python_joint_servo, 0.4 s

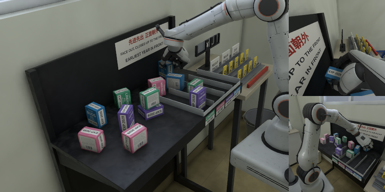R joints -12 12 106 -70 58 136, 716 -13 83, 62 8 -78, -3 -99 -13, 36, tips 22 40 176, 34 97 178, 9 97 178, -14 57 89, -30 56 80. Torso joints 447. Base. Camera -262 942 651, 68 -55 -48, -66 -75 -8
arm.servo_j([-0.203, 0.214, 1.854, -1.214, 1.009, 2.368])
arm.gripper.move(0.036)
arm.move_thumb(0.022, 0.040, 0.176)
arm.move_index(0.034, 0.097, 0.178)
arm.move_middle(0.009, 0.097, 0.178)
arm.move_ring(-0.014, 0.057, 0.089)
arm.move_little(-0.030, 0.056, 0.080)
torso.move(0.447)
base.move(0.000, 0.000, 0.000)

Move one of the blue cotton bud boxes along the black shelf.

arm.servo_j([-0.039, -0.071, 2.071, -0.953, 0.667, 1.958])
arm.gripper.move(0.019)
arm.move_thumb(0.022, 0.046, 0.174)
arm.move_index(0.033, 0.092, 0.177)
arm.move_middle(0.009, 0.093, 0.177)
arm.move_ring(-0.014, 0.058, 0.082)
arm.move_little(-0.030, 0.058, 0.075)
